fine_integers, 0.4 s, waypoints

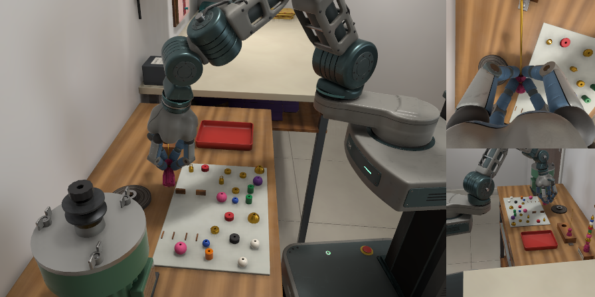R 632 29 96, 16 -21 -96, -75 60 -26, 16, tips 0 -16 157, 16 0 158, 0 19 158, -19 0 158. Base. Camera 571 719 555, -8 -84 -53, -100 9 1
63198,2859,9642,-13133,27590,-3989,1601,0,-1575,15710,1637,0,15758,0,1926,15769,-1861,0,15775,0,0,0

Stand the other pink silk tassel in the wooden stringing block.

63804,-5581,11081,-15517,25448,-11068,120,0,-1268,15606,1038,100,15458,0,1257,15462,-1161,100,15475,4,0,-2
